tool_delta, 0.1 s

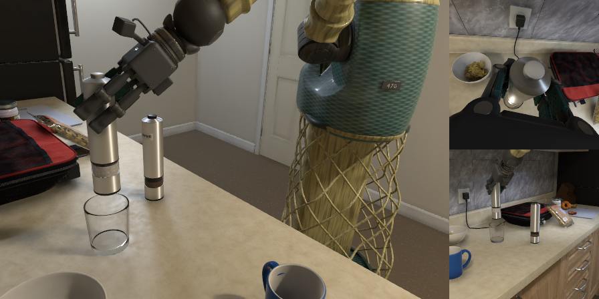R -206 162 534, -71 63 -30, -39 0 92, 45. Camera 434, 2 38 92, 100 -5 0

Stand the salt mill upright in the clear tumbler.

R492500507500500500490
